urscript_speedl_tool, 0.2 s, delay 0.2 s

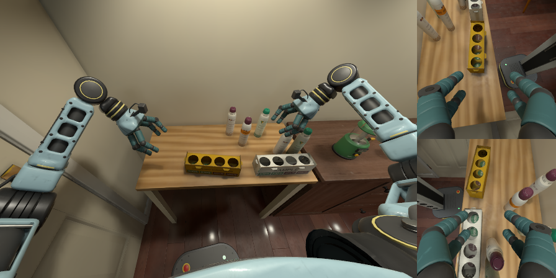R 289 377 410, -54 84 -4, -8 0 100, 58, tips 19 -38 131, 19 37 131, -19 37 131, -19 -37 131. L -187 374 329, 57 82 -6, -10 0 -100, 76, tips 19 46 131, 19 -46 132, -19 -46 131, -19 46 131. Base. Head -12 48. Camera 617, 0 75 67, 100 0 0

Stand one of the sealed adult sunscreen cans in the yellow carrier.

speedl(in_tool([-0.192, 0.045, -0.056, 0.08, -0.05, -0.18]), a=5) # right
rq_move(118) # right
set_thumb([0.000, 0.000, 0.000]) # right
set_index([0.000, 0.000, 0.000]) # right
set_middle([0.000, 0.000, 0.000]) # right
set_ring([0.000, 0.000, 0.000]) # right
speedl(in_tool([0.001, -0.001, 0.001, 0.00, 0.00, 0.00]), a=5) # left
rq_move(81) # left
set_thumb([0.000, 0.000, 0.000]) # left
set_index([0.000, 0.000, 0.000]) # left
set_middle([0.000, 0.000, 0.000]) # left
set_ring([0.000, 0.000, 0.000]) # left
set_base([0.000, 0.000, 0.00])
set_head([0.00, 0.00])
